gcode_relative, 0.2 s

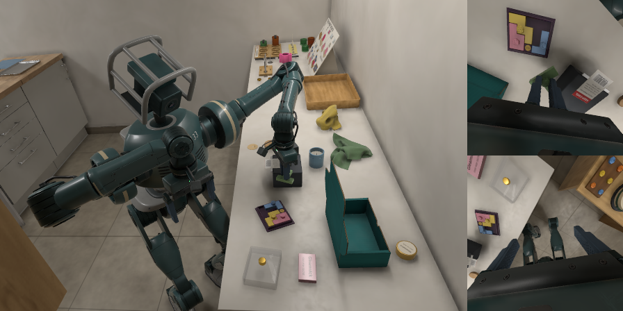R 352 -103 244, 0 0 -100, 0 -100 0, 110. L 337 266 126, 0 1 -100, -91 41 0, 15. Base. Camera 952 -368 851, -67 46 -58, 63 77 -11

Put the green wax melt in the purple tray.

T2 G91 G1 X-3.5 Y-36.1 Z-9.5 A0.0 B0.1 C-16.3 S11.3
